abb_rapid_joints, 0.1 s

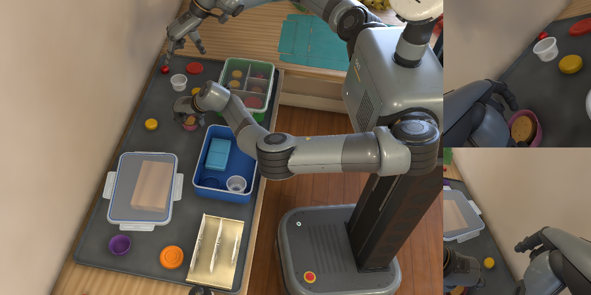R joints 38 77 -22 119 72 -75 31, 581 -270 265, 0 0 -100, 97 26 0, 69, tips 17 -13 122, 29 101 125, 6 44 75, -13 40 67. L joints 82 12 -95 75 47 -44 69, 580 -216 32, 2 -3 -100, -81 58 -3, 29, tips 17 -15 108, 27 -78 109, 6 -44 75, -13 -40 66. Torso joints 623. Camera 549 785 1126, -5 -63 -78, -100 7 0
T_ROB_R: MoveAbsJ [38.3,77.0,-21.7,119.2,71.8,-74.8,31.3], vmax, fine, tool0;
T_ROB_R: g_MoveTo 68.6;
T_ROB_R: Set_thumb [17.0,-12.9,121.9];
T_ROB_R: Set_index [28.5,100.8,125.2];
T_ROB_R: Set_middle [5.6,43.7,75.4];
T_ROB_R: Set_ring [-13.1,40.4,66.5];
T_ROB_L: MoveAbsJ [81.8,11.5,-95.3,74.9,46.9,-43.6,68.9], vmax, fine, tool0;
T_ROB_L: g_MoveTo 29.1;
T_ROB_L: Set_thumb [17.3,-15.1,108.1];
T_ROB_L: Set_index [26.8,-77.7,109.0];
T_ROB_L: Set_middle [5.6,-43.7,74.6];
T_ROB_L: Set_ring [-13.1,-40.4,66.4];
Set_torso [623.1];

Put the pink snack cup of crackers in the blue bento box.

T_ROB_R: MoveAbsJ [38.3,77.0,-21.7,119.2,71.8,-74.8,31.4], vmax, fine, tool0;
T_ROB_R: Set_thumb [17.1,-12.9,122.2];
T_ROB_R: Set_index [29.7,105.1,123.3];
T_ROB_R: Set_middle [5.6,43.8,75.3];
T_ROB_R: Set_ring [-13.0,40.4,66.4];
T_ROB_L: MoveAbsJ [83.1,12.8,-94.0,76.9,48.3,-45.1,68.2], vmax, fine, tool0;
T_ROB_L: g_MoveTo 29.3;
T_ROB_L: Set_thumb [17.4,-15.0,108.1];
T_ROB_L: Set_index [27.2,-77.9,108.9];
T_ROB_L: Set_middle [5.6,-43.7,74.7];
T_ROB_L: Set_ring [-13.3,-40.4,66.1];
